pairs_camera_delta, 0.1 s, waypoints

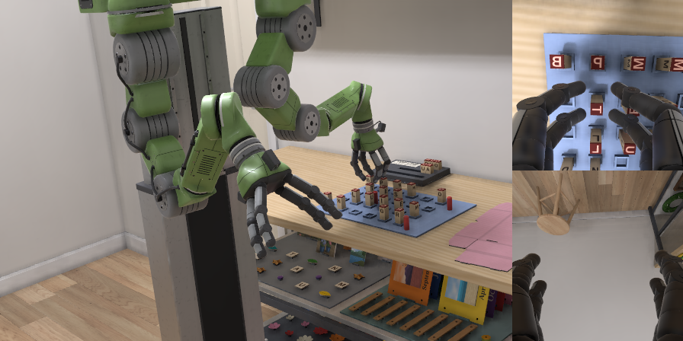R 70 100 1181, 52 79 -34, 77 -25 58, 126, tips 18 -74 147, 18 74 147, -18 74 147, -18 -74 147. L 349 13 2124, 23 89 38, 66 15 -74, 28, tips 18 22 146, 18 -21 147, -18 -22 146, -18 22 146. Base. Camera 1518, -10 -95 -28

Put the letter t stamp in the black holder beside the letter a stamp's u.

R: position x=+0 y=+0 z=+0 rotation rx=+0.5 ry=-0.1 rz=+0.2 | L: position x=+0 y=+1 z=+0 rotation rx=-0.2 ry=+0.0 rz=+0.3 grip=+1 thumb thumb_x=+0 thumb_y=+1 thumb_z=+0 index index_x=+0 index_y=+0 index_z=+0 middle middle_x=+0 middle_y=+0 middle_z=+0 ring ring_x=+0 ring_y=+0 ring_z=+0 | base forward=+0 left=+0 turn_left=+0.0
